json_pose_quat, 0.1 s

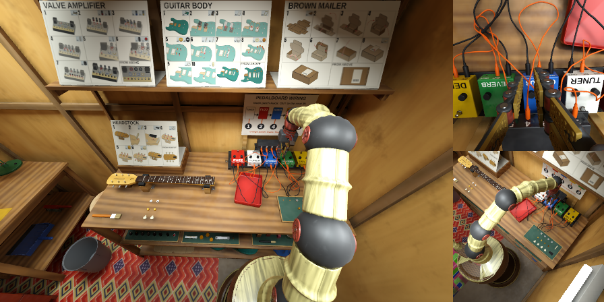R 683 -228 202, 0 0 -100, 14 99 0, 17. Base. Camera 59 180 901, 70 -8 -71, -11 -99 0
{"arm": {"position": [0.683, -0.228, 0.202], "rotation": [0.000, 0.069, 0.998, 0.000], "gripper": 0.017}, "base": [0.000, 0.000, 0.000]}

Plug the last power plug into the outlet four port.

{"arm": {"position": [0.646, -0.220, 0.201]}}
